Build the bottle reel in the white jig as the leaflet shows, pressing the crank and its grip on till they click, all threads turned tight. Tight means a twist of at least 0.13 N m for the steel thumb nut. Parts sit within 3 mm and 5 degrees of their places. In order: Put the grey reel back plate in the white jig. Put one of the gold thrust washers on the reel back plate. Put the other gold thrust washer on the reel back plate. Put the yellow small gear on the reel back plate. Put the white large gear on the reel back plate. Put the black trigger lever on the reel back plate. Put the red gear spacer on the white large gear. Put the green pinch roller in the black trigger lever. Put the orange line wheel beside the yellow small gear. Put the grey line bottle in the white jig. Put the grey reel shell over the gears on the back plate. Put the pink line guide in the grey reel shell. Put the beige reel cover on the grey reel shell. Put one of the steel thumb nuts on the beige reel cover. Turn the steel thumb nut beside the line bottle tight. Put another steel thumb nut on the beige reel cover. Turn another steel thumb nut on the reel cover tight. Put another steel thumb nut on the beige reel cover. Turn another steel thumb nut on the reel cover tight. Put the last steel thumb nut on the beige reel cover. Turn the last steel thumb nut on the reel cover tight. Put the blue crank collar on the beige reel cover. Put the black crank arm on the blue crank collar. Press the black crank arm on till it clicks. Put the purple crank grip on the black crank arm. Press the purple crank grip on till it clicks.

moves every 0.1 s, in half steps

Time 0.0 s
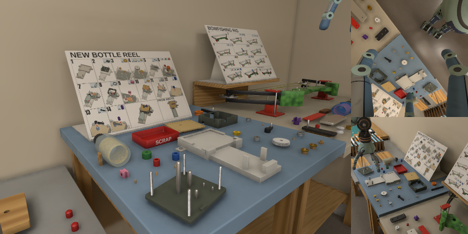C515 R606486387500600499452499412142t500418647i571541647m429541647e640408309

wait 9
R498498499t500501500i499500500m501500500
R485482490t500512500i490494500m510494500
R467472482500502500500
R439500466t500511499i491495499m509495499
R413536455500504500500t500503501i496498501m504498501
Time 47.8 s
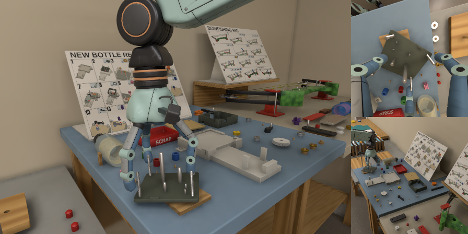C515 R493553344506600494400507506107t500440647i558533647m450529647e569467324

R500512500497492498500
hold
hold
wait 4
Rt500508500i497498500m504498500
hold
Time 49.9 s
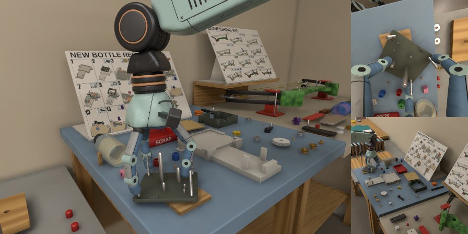C515 R493555344507599492400508503091t500449647i552529647m456524647e569470324

Rt500499500i494498500
Rt500500499m507499499
Rt500501499
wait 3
R500494500
R500490500
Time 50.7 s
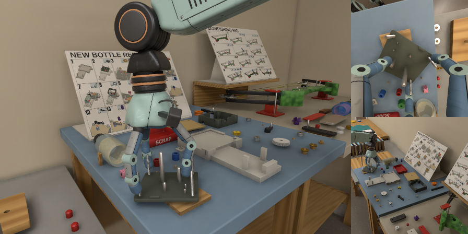C515 R493554344507599492400508503091t500449647i552528647m456524646e569470324

R500488500
R500488500
hold
R500496500
hold
hold
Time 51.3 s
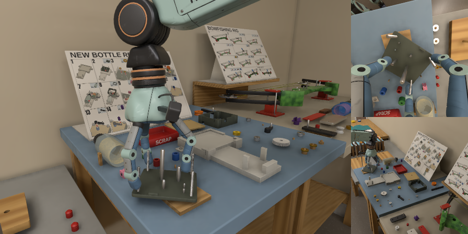C515 R493552344507599492400508503091t500449647i552528647m456524646e569469324

R500500500
hold
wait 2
R500504500
R500508500
R500510500
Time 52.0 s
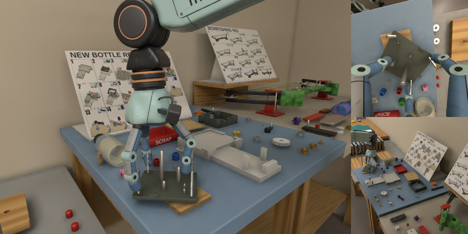C515 R493554344508599492400508503091t500449647i552528647m456524646e569469324

R500510500
hold
R500502500
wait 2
Rt500493500i505503500m494504500
Rt500492500i506504499
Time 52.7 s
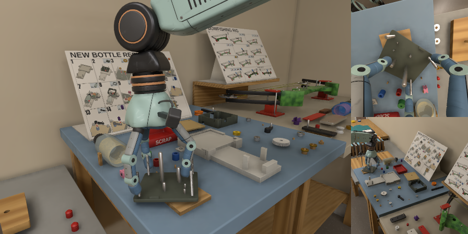C515 R493555344508599492400508503093t500448647i553529647m455524647e569470324

Rt500494500i506504499m494503500
Rt500499500m496502500
Rt500502500i500501500m499501500
Rm501501500
hold
hold
Ri499500500
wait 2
R497502501500498500500
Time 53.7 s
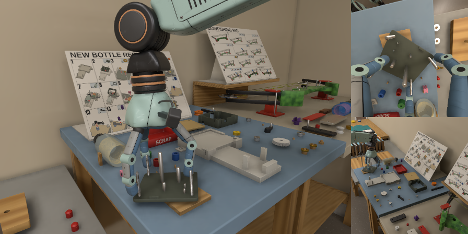C515 R493555344507599492400508503103t500444647i557533646m451528647e569470324

R494504501
R494506501499496502500
R497504501
R499502502
hold
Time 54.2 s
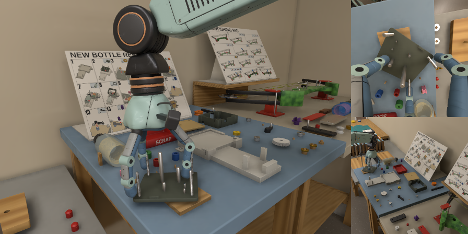C515 R492556344507599492400507500103t500444647i557533646m451528647e568472325

hold
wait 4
Ri496498500m506496500
hold
Rm506497500
hold
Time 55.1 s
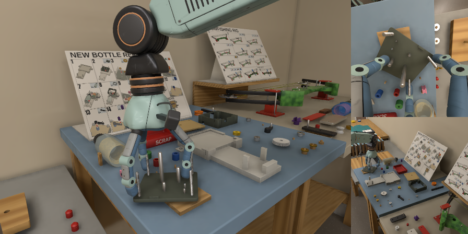C515 R492556344507599492400507501096t500444647i553531646m457525647e568472325

Rm502499500
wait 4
Ri494497501m505497500
hold
Ri494496501m506497500
Ri494496500m506497499
Ri494496500m506496499
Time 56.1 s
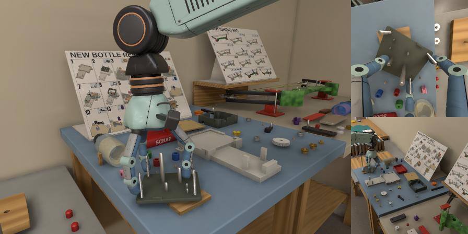C515 R492556344507599492400507501087t500443647i547527647m463522646e568472325

Rt500503499i495496500m505496499
Rt500502500i498499500m504497500
Rt500501500i500501500
Rt500499501i501501500m500500501
Rt500499500
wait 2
Rt500507500
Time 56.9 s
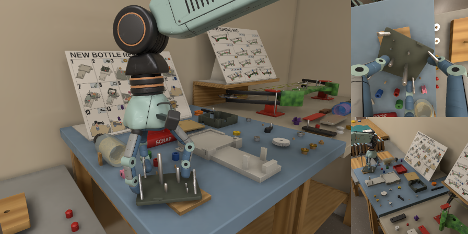C515 R492556344507599492400507501082t500444647i544526647m466520647e568472325

hold
hold
Rt500504500
Rt500502500
Ri501500500
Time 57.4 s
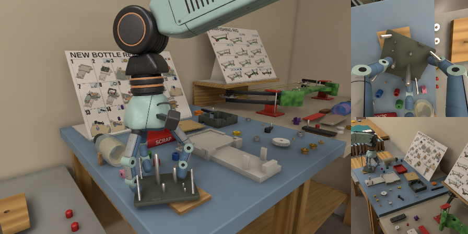C515 R492556344507599492400507501077t500452647i545526647m466520647e568472325

hold
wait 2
R497478501t500488500i507504500m482511500
R496458502t500476500i517510500m472517500
R498448503t500476500i518510500m473516500
R498452503501506498500
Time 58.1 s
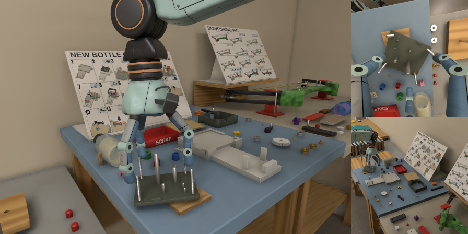C515 R491548345507599492400507501119t500431647i559534648m443533648e569470325

R497466501502536497500m493504499
R499482497503568495500i502501499
R502492497506582494500m499500499
R502496497506582494500
R502498497504584493500
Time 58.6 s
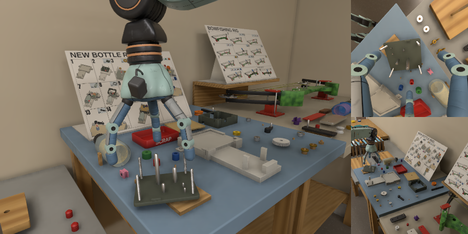C515 R491543344507599493414510549132t500426647i564537647m436537647e569468324

R502498497504584493500
R502500497504584493500
R501500494506584494500
R501500494506586494500
R500498496504584493500
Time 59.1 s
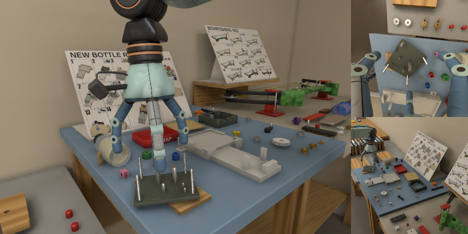C515 R492543343507599492485509598132t500425647i564537646m436537646e570466323

R502498497504584493500
R502500497506586494500
R501500494506586494500
R501500494505584492500
R502500497505584492500
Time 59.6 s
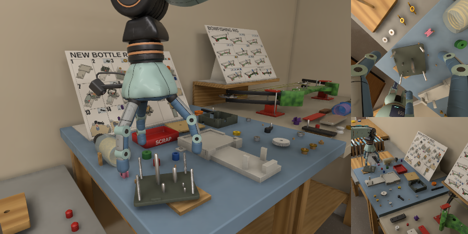C515 R492542342507599492561502579132t500425647i564537646m436537646e570466323

R502500497506584494500
R502498497506580494500
R502500497503568495500
R499500497502542497500
hold
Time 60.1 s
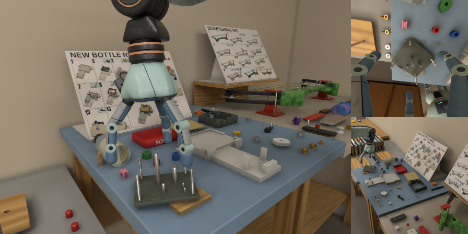C515 R492542341507599492596495527132t500425647i564537646m436537646e570464323

hold
hold
hold
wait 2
R503518499
R504536498
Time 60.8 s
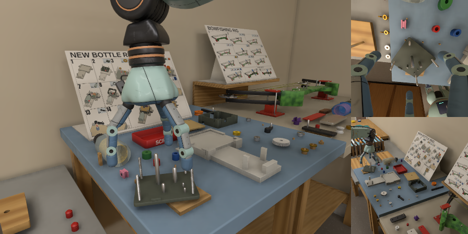C515 R493545341508599492596495526132t500425647i564537646m436537646e570465323

R504544498500498500500
R503544495
R503544495
R502542497
R501532498
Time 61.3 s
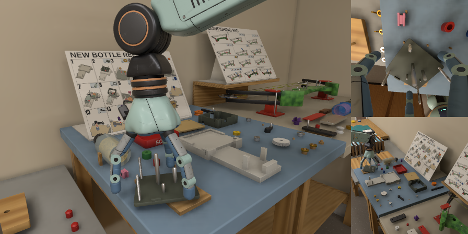C515 R494557340508599492596495527132t500426647i564537646m436537646e569468323

R501522498
hold
hold
R500500500
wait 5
Rt500506500i495498500m505497500
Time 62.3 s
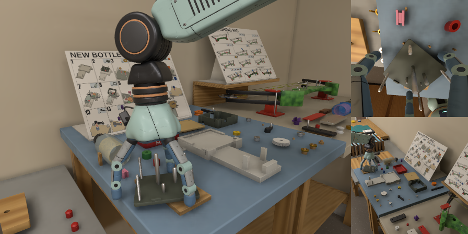C515 R494559340508599492596495527132t500426647i564537646m436537646e569468323

R500502500
Ri495498500m505497500
Ri495497500m505497500
Rt500501499i495497500m505497500
Rt500497499i495497500m505497500
Rt500499500i497498501m503498501
Rt500504501i492496501m508496501
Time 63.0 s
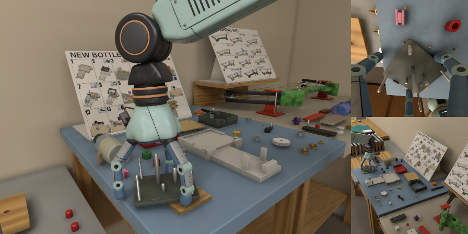C515 R494559340508599492596495527118t500430646i557533646m443532646e569468323

Rt500508502i488493502m512494502
Rm512494501
Rt500504501i489494501
hold
hold
hold
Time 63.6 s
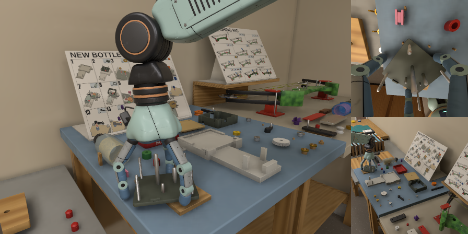C515 R494559340508599492596495527110t500438648i556531647m444530647e569468323

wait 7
R498500499498500503500
R498500499500500504500
hold
R497500501
hold
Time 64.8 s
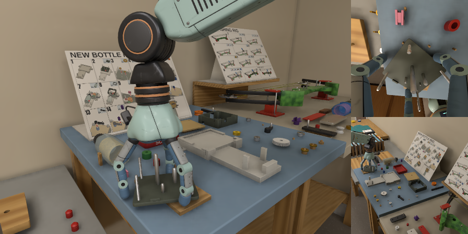C515 R494559340506599492596496527110t500438648i556531647m443529647e569467323

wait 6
Ri495498501m506499501
Rt500499499i503501500m497501500
Ri503502500m497502500
Rt500500499i503502500m497502500
Rt500501500i501501500m499501500
Rt500502500i500499500m501500500
Rt500502500i499499500m502499500
hold
Rt500502500i499499500
Ri499500500
hold
Rt500501499
hold
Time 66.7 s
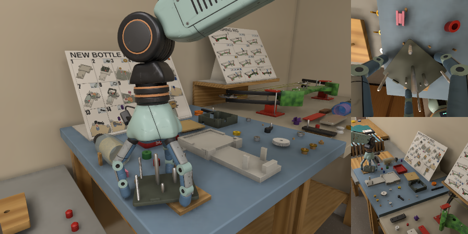C515 R494559340506600492596497527111t500442647i558533647m441531647e569467323

Rt500501499
R500502500t500502500
R500504500499500497500
hold
R500504500i499500500m501499500
Ri499499500
Rm502498500
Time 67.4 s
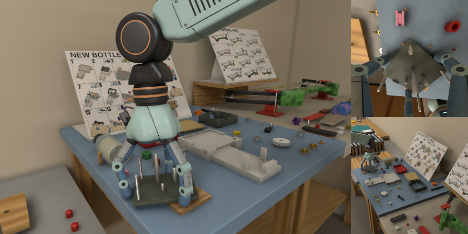C515 R494559340507599492596496527110t500443647i558532647m442530647e569468323

Ri498499500
Rt500507500i494498501m508501501
Rm508501501
Rt500507500m507500501
Rt500505500i496499501
Rt500507500m505497501
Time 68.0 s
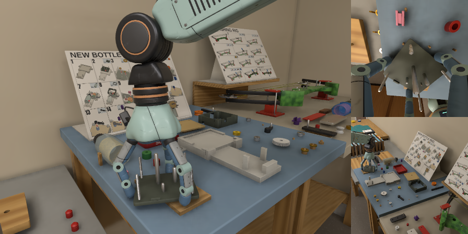C515 R494559340507599492596495527105t500449647i558533646m444531647e569468323

Rt500508500
hold
Rm504498500
Ri497498500
hold
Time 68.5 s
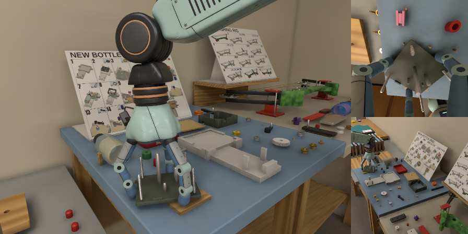C515 R494559340507599492596496527102t500453647i559534646m445530647e569468323

hold
hold
hold
R504496498500500500500
R506490494502500501500
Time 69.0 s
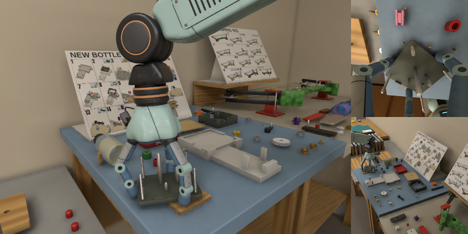C515 R494559339507599492596495527101t500454647i559534646m446530647e569467323

R509490489503500502500
R517494485506500506500
R521500482506500506500
R522500480506500506500m503500500
R520500479507500504500
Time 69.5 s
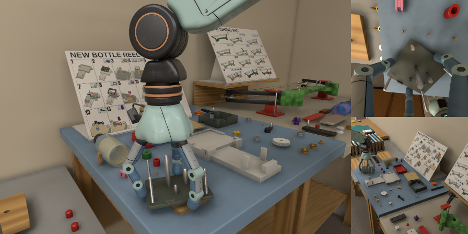C515 R498558336502600497596499527096t500457647i557532646m448529647e573457319

R519500481507500504500i497499500
R512502489
R505502496i497499500
R500502500
hold
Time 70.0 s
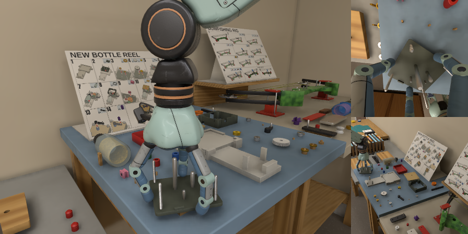C515 R501557333500600500596500527095t500457647i557531646m450529647e575452317

Ri498499501
hold
hold
hold
R500500500
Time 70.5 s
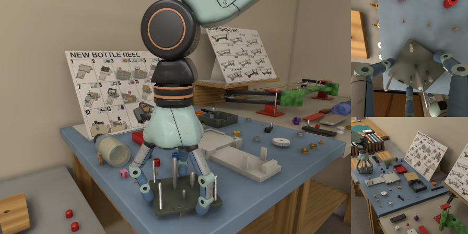C515 R501557333500600501596499527095t500457647i557531646m450529647e575452317

hold
R500500500
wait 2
Rt500491500i502501500m494503499
Rt500492500m495503499
Rt500492500
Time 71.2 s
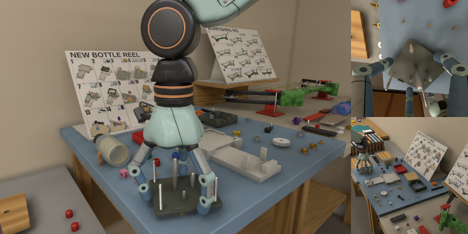C515 R501557333501600500596499527101t500451647i557531646m447531646e575452317

Rt500492500m498501500
Rt500493499
Rt500494500m499500501
Rt500496500m499501500
Rm498501500
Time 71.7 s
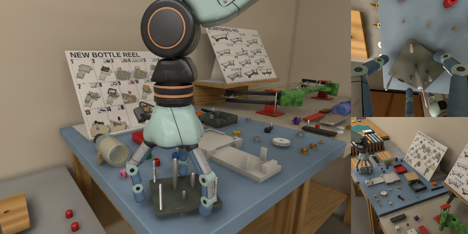C515 R501557333501600500596499527110t500441647i558531646m444533647e575452317

Rt500498500m498501500
Rt500498500
Rm498501500
Rt500498500i500501500
hold
R506496506499506502500m499501500
R515494514499514502500t500499500m499501500
R522494518500518500500m499501500
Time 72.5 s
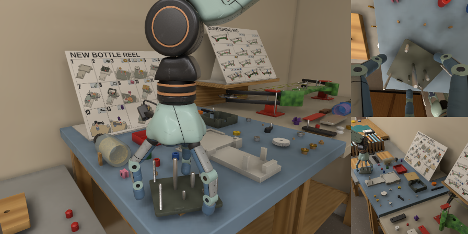C515 R503557334500600500598500522114t500438647i557532646m441534647e577450318

R522496521500520500500m499501500
R513498513500514500500t500499500i501501500m498500500
hold
R500500500m498500500
Rt500499500i501501500m499501500
Rm499501500
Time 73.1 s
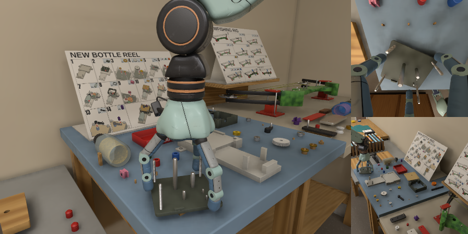C515 R506556337500600500599500512118t500436647i558533646m439535647e578448319

Rm499501500
Ri501501500
Rt500499500m499501500
Rm499501500
Rm499501500
Ri501501500m499501500
Rt500490500i506504500m498501500
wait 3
Rt500499500
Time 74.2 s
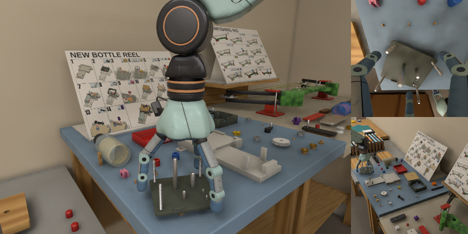C515 R506556337500600500599500512134t500426647i565537646m435538647e578448319

hold
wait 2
R500506500
R500512500
R500516500499500497500
R500514500
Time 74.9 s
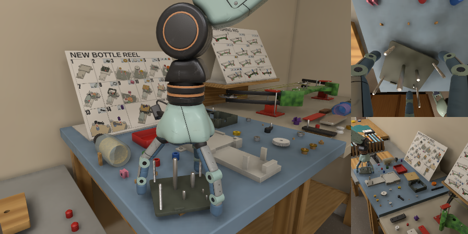C515 R506558337500600500599500512134t500425647i565537646m435538647e577450319

R500508500
R500502500
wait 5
Rt500505500i495497500m504498500
hold
Rm504498500
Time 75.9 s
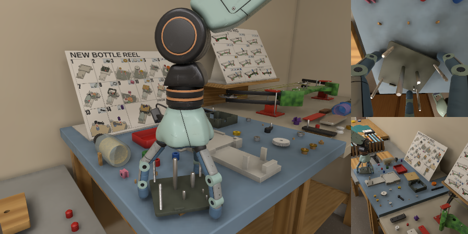C515 R506559337501600500599499512126t500429647i561535647m438536647e577450319

Rt500502500i496498500m504498500
Ri495498500m504498500
Rt500497500i495498500m504498500
Ri495497500m504497500
Rt500499500i499499500m500499500
Rt500505500i495497501m505497501
